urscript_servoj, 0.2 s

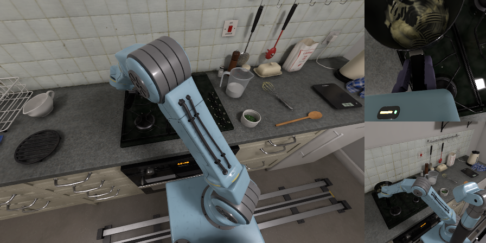R joints -42 34 -11 93 -51 37 -113, 622 287 132, 61 -12 -78, -18 -98 1, 27. Torso joints 529. Base. Camera 14 170 597, 60 -11 -79, -19 -98 0
servoj([-0.7363, 0.5960, -0.1875, 1.6212, -0.8982, 0.6440, -1.9654])
rq_move(159)
set_torso([0.529])
set_base([0.000, 0.000, 0.0000])

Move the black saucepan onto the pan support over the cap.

servoj([-0.7543, 0.5807, -0.2065, 1.6254, -0.9204, 0.6454, -1.9486])
rq_move(254)
set_base([0.000, 0.000, 0.0002])
